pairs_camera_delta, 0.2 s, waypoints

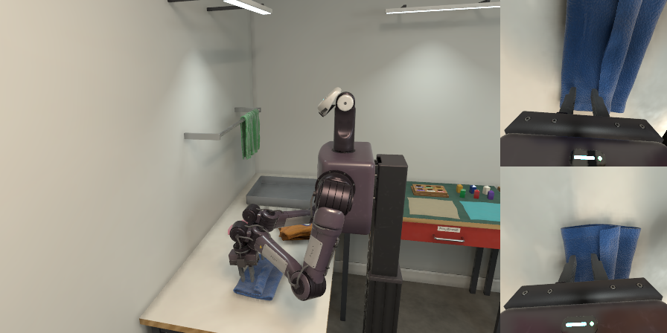R 37 397 1599, 15 95 28, 96 -6 -29, 28. L -10 447 1449, 15 95 27, 95 -7 -29, 28. Base. Camera 1713, -4 -95 -31

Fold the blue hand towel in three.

R: position x=+8 y=+4 z=-1 rotation rx=-0.5 ry=+0.6 rz=-1.9 grip=-14 | L: position x=+7 y=+4 z=-1 rotation rx=-0.5 ry=+0.6 rz=-1.9 grip=-14 | base forward=+0 left=+0 turn_left=+0.0
